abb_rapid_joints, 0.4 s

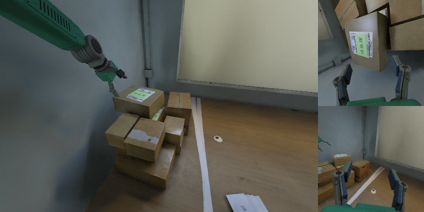R joints 90 105 90 130 5 -7 94, 460 -427 487, 85 53 1, 52 -84 -16, 88. L joints 150 9 2 98 9 -20 69, 631 294 425, 54 -16 -83, -83 9 -55, 94. Torso joints 386. Base. Head 10 33. Camera 130 12 660, 82 15 -55, 18 -98 0
T_ROB_R: MoveAbsJ [90.3,105.3,89.7,129.7,4.8,-7.4,94.0], vmax, fine, tool0;
T_ROB_R: g_MoveTo 87.9;
T_ROB_L: MoveAbsJ [150.4,9.0,1.9,98.0,9.2,-20.4,69.3], vmax, fine, tool0;
T_ROB_L: g_MoveTo 94.3;
Set_torso [386.2];
Set_base [0.0,0.0,0.0];
Set_head [10.1,33.0];

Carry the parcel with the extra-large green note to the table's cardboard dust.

T_ROB_R: MoveAbsJ [82.2,93.7,98.2,125.6,8.4,1.5,89.6], vmax, fine, tool0;
T_ROB_R: g_MoveTo 79.7;
T_ROB_L: MoveAbsJ [148.3,9.6,1.7,95.0,8.7,-21.0,68.2], vmax, fine, tool0;
T_ROB_L: g_MoveTo 88.1;
Set_base [0.1,0.3,0.0];
Set_head [10.0,33.0];
